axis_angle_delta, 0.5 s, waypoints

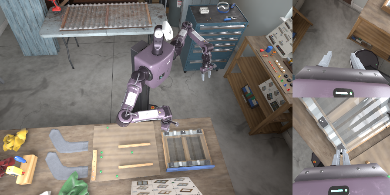R 383 -229 123, 20 6 -98, 27 -96 0, 8. L 356 387 204, 35 -12 -93, -34 -94 -1, 62. Base. Camera 621 -800 1404, -37 44 -82, 76 65 2

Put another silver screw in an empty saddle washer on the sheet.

right position: 0.2 0.1 -1.0; rotation: -0.71 0.70 0.02 1.7; gripper: 0.0
left position: 0.0 0.0 0.0
base: 0.0 0.0 0.0
